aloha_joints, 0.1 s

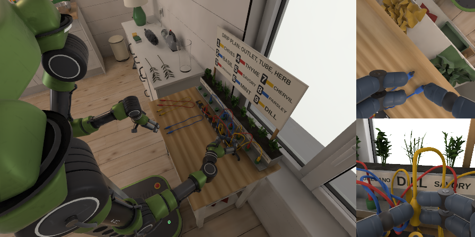R joints -14 -3 81 96 -36 -15, 625 -28 840, 98 17 -5, 17 -98 10, 3, tips 0 -11 126, 12 10 129, -12 10 130. L joints -6 -40 142 -18 -103 -44, 271 211 840, 44 -21 -87, -52 73 -44, 17, tips 0 18 130, 12 -17 130, -12 -17 130. Torso joints 600. Base. Camera 243 -390 1608, 18 62 -77, 92 -38 -9
[-0.111, -0.703, 2.484, -0.318, -1.797, -0.776, 0.14, 0.000, 0.018, 0.130, 0.012, -0.017, 0.130, -0.012, -0.017, 0.130, -0.248, -0.046, 1.411, 1.678, -0.621, -0.254, 0.03, 0.000, -0.011, 0.126, 0.012, 0.010, 0.129, -0.012, 0.010, 0.130, 0.600, 0.000, 0.000, 0.000]

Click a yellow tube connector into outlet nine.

[-0.111, -0.703, 2.484, -0.318, -1.798, -0.776, 0.14, 0.000, 0.018, 0.129, 0.012, -0.017, 0.130, -0.012, -0.017, 0.130, -0.249, -0.046, 1.411, 1.678, -0.620, -0.253, 0.00, 0.000, 0.002, 0.117, 0.012, -0.002, 0.122, -0.012, -0.003, 0.122, 0.600, 0.000, 0.000, 0.000]
